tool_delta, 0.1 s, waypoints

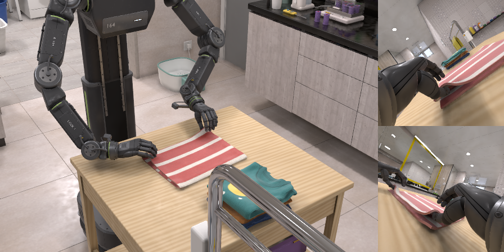R -137 920 1405, 78 58 21, 62 -74 -26, 25, tips 13 21 104, 18 58 105, 3 58 105, -10 59 103, -23 60 92. L 56 920 1560, 20 73 -65, -36 68 64, 26, tips 12 -20 104, 18 -58 105, 4 -58 105, -11 -59 102, -23 -60 92. Base. Camera 1776, 0 50 87, 100 1 0

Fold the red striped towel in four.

R497493491500500500505t500498500i500501500m500502500r500502500l500502500 L499508493500500500503t500502500i500498500m500499500r500499500l500498500 B500500500
